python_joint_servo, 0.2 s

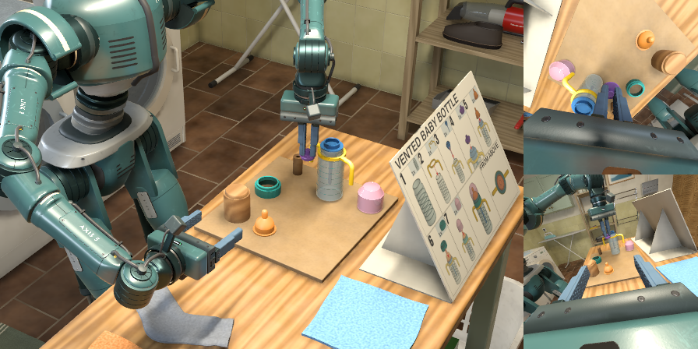R joints 74 54 -98 54 1 88 -111, 523 -278 1052, 1 100 -7, 100 -1 -1, 80. L joints 108 16 -114 81 111 -74 -9, 509 57 1036, 0 -1 -100, -92 -38 0, 11. Torso joints 457. Base. Camera 1260 -1218 1951, -47 69 -55, 83 56 0
right.servo_j([1.298, 0.935, -1.706, 0.942, 0.022, 1.534, -1.946])
right.gripper.move(0.080)
left.servo_j([1.881, 0.281, -1.996, 1.416, 1.935, -1.292, -0.158])
left.gripper.move(0.011)
torso.move(0.457)
base.move(0.000, 0.000, 0.000)

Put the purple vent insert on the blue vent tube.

right.servo_j([1.298, 0.935, -1.706, 0.942, 0.022, 1.533, -1.945])
left.servo_j([1.923, 0.352, -1.974, 1.391, 1.962, -1.371, -0.178])
left.gripper.move(0.000)
